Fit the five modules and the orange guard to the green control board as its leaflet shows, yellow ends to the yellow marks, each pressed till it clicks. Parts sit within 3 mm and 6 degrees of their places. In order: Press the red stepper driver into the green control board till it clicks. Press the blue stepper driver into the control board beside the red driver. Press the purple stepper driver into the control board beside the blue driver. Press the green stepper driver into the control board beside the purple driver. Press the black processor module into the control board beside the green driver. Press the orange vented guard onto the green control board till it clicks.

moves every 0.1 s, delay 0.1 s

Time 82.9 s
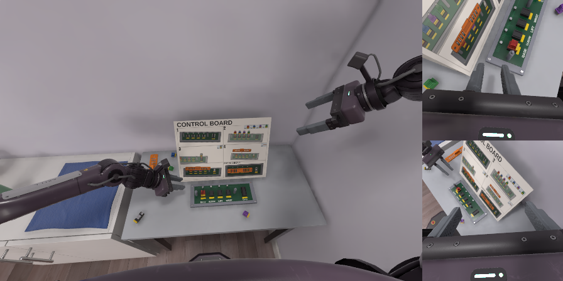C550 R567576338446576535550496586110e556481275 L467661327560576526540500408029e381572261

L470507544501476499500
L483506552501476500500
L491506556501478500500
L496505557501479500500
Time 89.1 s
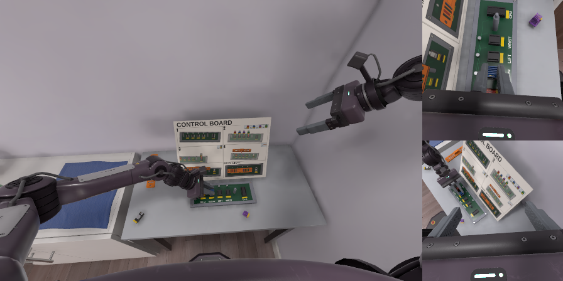C550 R567576338446576535550496586110e556481275 L502670322565576504506500400015e402584280

L498497498
L497497498
L498501499500500500500
L499504499
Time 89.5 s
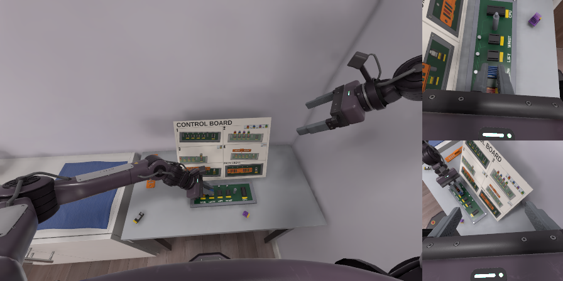C550 R567576337446576535550496586110e556481274 L502670322565576504506500400015e402584279

L500503499
hold
hold
L499504499
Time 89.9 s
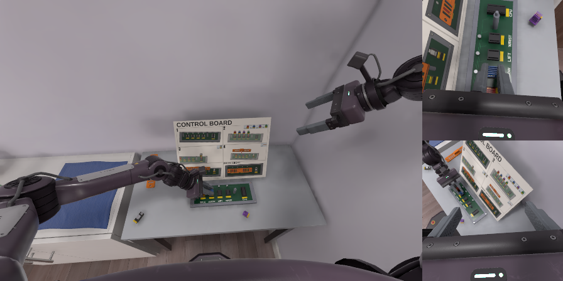C550 R567576338446576535550496586110e556481275 L502671322565576504506500400015e402584279

L499506499
L499507498
L499508498
L499509498
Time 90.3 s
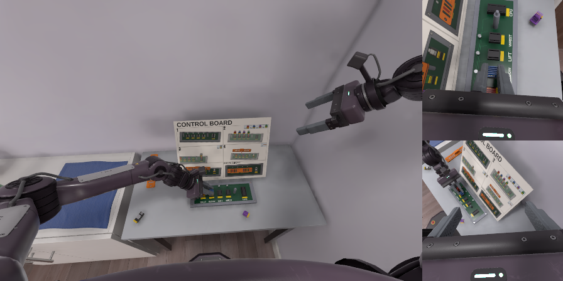C550 R567576338446576535550496586110e556481275 L502671323565576504506500400015e402584280

L499510498
L499505498
L499502498
L499500498
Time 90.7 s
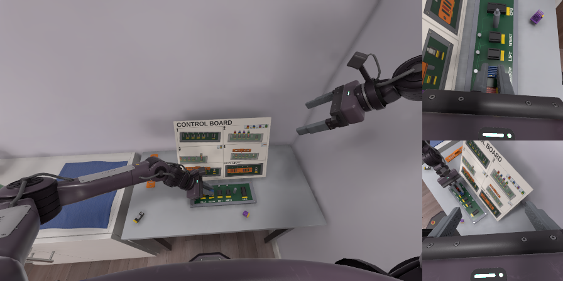C550 R567576338446576535550496586110e556482275 L502672323565576504506500400015e403585280

L499497498
hold
hold
L499497498500500500510
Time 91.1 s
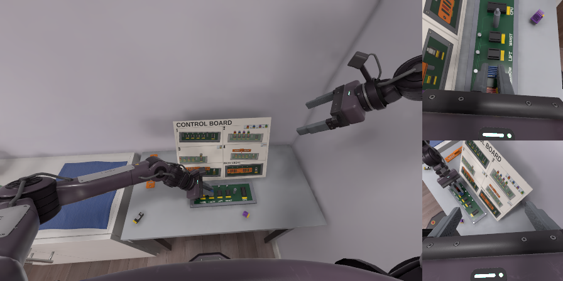C550 R567576337446576535550496586110e556481274 L501672322564576504506500400015e402584279

L499497498500500500508
hold
hold
hold
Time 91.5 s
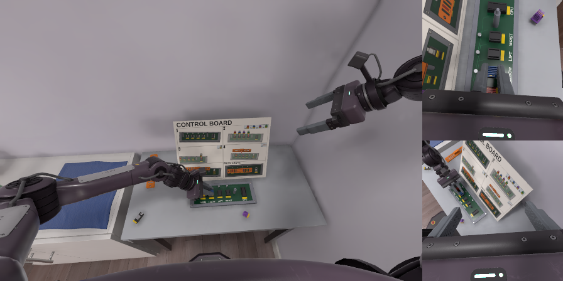C550 R567576337446576535550496586110e556481274 L502672322564576504506500400022e402584279

hold
L500498500
L500488500
L501478498500499500506
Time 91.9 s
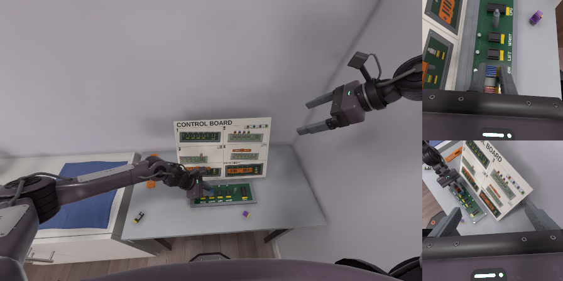C550 R567576338446576535550496586110e556481274 L501670322564576504506500400023e402584279

L509474494500494500500
L519475489500488500500
L527488484500481500500
L533502481500476500500
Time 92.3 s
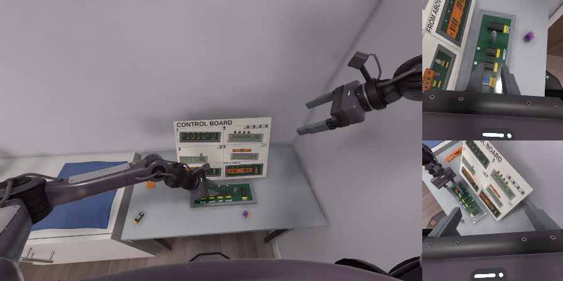C550 R567576337446576535550496586110e556481274 L509660318563577515524500403029e400584277

L536509480500475500500
L536509479500475500500
L535509479500475500500
L534509479501475501500
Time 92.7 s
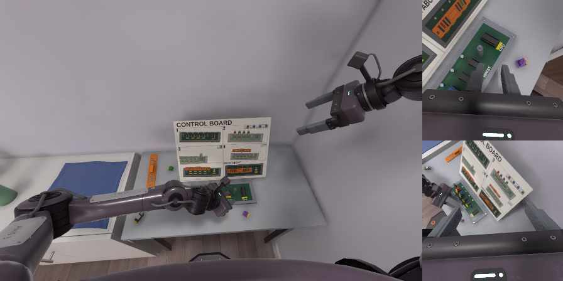C550 R567576338446576535550496586110e556481274 L523664311554577534554499416029e407594275

L531509480501476501500
L527507482500479500500
L520505486500485500500
L512503491500490500500
